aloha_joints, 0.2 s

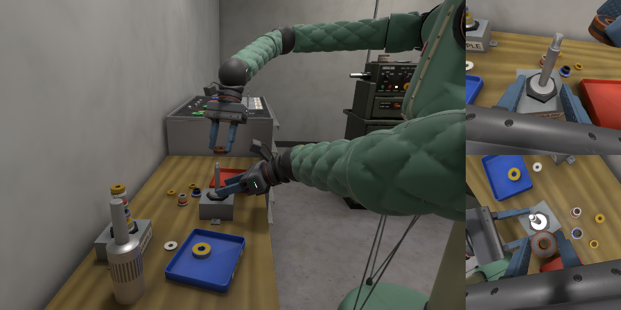R joints 89 8 -103 97 -95 52 5, 674 294 179, 4 42 -91, 100 -9 0, 40. L joints 54 71 -94 131 -17 -63 100, 641 342 82, 90 3 -44, 3 -100 0, 56. Torso joints 750. Camera 401 959 414, 31 -89 -34, -94 -34 1
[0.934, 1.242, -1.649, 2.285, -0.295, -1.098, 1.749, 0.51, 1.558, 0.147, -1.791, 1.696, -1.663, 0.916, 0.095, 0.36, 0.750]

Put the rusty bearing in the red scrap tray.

[0.949, 1.276, -1.632, 2.328, -0.240, -1.095, 1.720, 0.51, 1.535, 0.213, -1.828, 1.744, -1.753, 0.886, 0.212, 0.00, 0.750]
